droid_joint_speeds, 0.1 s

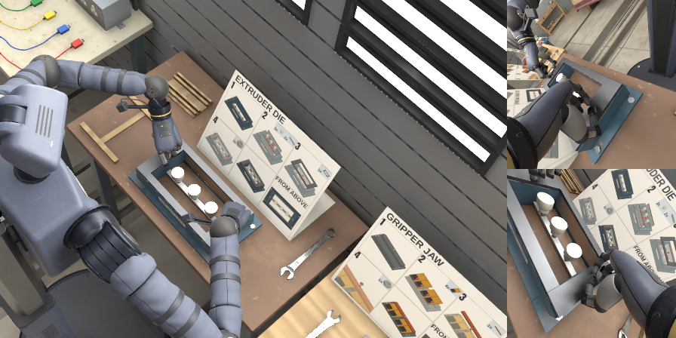R joints 17 61 -44 124 40 -52 23, 424 -201 920, 0 -1 -100, 85 53 -1, 12, tips 19 28 106, 19 65 109, 7 44 63, -10 42 56, -22 41 51. L joints 49 36 -66 96 91 -75 -66, 427 96 922, 0 0 -100, 42 91 0, 13, tips 17 -27 107, 17 -65 108, 7 -45 63, -10 -43 56, -22 -42 51. Torso joints 799. Base. Camera -143 -777 2677, 37 33 -87, 74 -67 6

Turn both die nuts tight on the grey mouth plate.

[1.16, 0.16, -1.10, -0.52, 2.07, 0.37, -2.61, 0.88, 0.000, 0.000, 0.000, 0.000, 0.000, 0.000, 0.000, 0.003, 0.009, 0.000, -0.005, 0.022, 0.005, -0.010, 0.017, -0.30, 0.37, 0.09, 0.66, -0.90, 0.79, 1.82, 0.87, 0.000, 0.000, 0.000, 0.000, -0.012, 0.000, 0.000, 0.005, 0.030, 0.005, 0.015, 0.034, 0.001, 0.015, 0.030, -0.002, 0.000, 0.000, 0.00]
